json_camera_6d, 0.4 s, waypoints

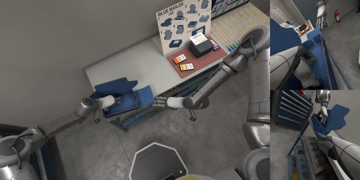R 217 118 914, -2 34 94, -96 -25 8, 39, tips 30 105 101, 29 155 104, 5 165 111, -19 157 105. L -140 110 923, 7 36 93, -81 56 -15, 54, tips 13 -15 134, 25 -85 136, 7 -86 135, -11 -44 72. Base. Camera 1786, -7 -36 -93
{"right": {"position": [0.217, 0.118, 0.914], "rotation": [-0.262, 0.906, -0.331, -0.965, -0.252, 0.075], "gripper": 0.039, "thumb": [0.030, 0.105, 0.101], "index": [0.029, 0.155, 0.104], "middle": [0.005, 0.165, 0.111], "ring": [-0.019, 0.157, 0.105]}, "left": {"position": [-0.140, 0.110, 0.923], "rotation": [0.578, 0.745, -0.333, -0.813, 0.562, -0.153], "gripper": 0.054, "thumb": [0.013, -0.015, 0.134], "index": [0.025, -0.085, 0.136], "middle": [0.007, -0.086, 0.135], "ring": [-0.011, -0.044, 0.072]}, "base": [0.000, 0.000, 0.000]}

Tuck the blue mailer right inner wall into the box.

{"right": {"position": [0.178, 0.062, 0.887], "rotation": [-0.005, 0.932, -0.362, -1.000, -0.011, -0.015], "gripper": 0.040, "thumb": [0.031, 0.104, 0.102], "index": [0.029, 0.156, 0.105], "middle": [0.004, 0.166, 0.110], "ring": [-0.019, 0.157, 0.105]}, "left": {"position": [-0.140, 0.115, 0.931], "rotation": [0.574, 0.747, -0.335, -0.816, 0.556, -0.158], "gripper": 0.057, "thumb": [0.013, -0.016, 0.135], "index": [0.026, -0.089, 0.136], "middle": [0.007, -0.089, 0.136], "ring": [-0.011, -0.044, 0.072]}, "base": [0.000, 0.000, 0.000]}
